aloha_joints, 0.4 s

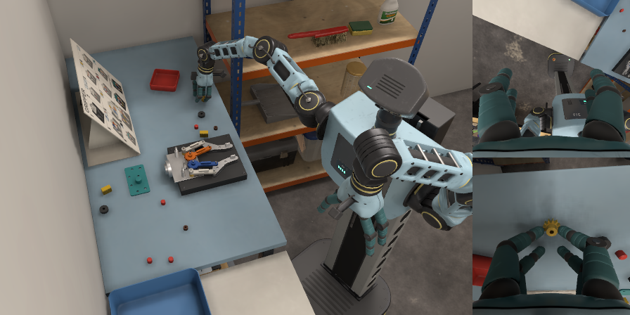R joints 63 111 -115 51 -36 55 35, 92 -789 25, 16 -7 -98, 41 91 0, 19, tips 18 -18 131, 19 18 131, -19 18 131, -19 -18 131. L joints 162 15 -136 60 -26 115 -60, 412 166 532, 0 0 -100, 0 -100 0, 112, tips 19 66 131, 19 -66 131, -19 -66 131, -19 66 131. Torso joints 715. Base. Camera 959 416 1375, -43 -48 -76, -76 65 2
[2.821, 0.267, -2.367, 1.039, -0.454, 2.005, -1.052, 1.00, 0.019, 0.066, 0.131, 0.019, -0.066, 0.131, -0.019, -0.066, 0.131, -0.019, 0.066, 0.131, 1.103, 1.929, -2.010, 0.883, -0.636, 0.952, 0.603, 0.17, 0.018, -0.018, 0.131, 0.019, 0.018, 0.131, -0.019, 0.018, 0.131, -0.019, -0.018, 0.131, 0.715, 0.000, 0.000, 0.000]

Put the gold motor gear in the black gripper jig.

[2.820, 0.262, -2.365, 1.035, -0.452, 2.006, -1.050, 1.00, 0.019, 0.066, 0.131, 0.019, -0.066, 0.131, -0.019, -0.066, 0.131, -0.019, 0.066, 0.131, 1.127, 1.905, -2.052, 0.853, -0.611, 0.950, 0.582, 0.00, 0.018, -0.013, 0.130, 0.019, 0.010, 0.129, -0.019, 0.010, 0.129, -0.019, -0.010, 0.129, 0.715, 0.000, 0.000, 0.000]
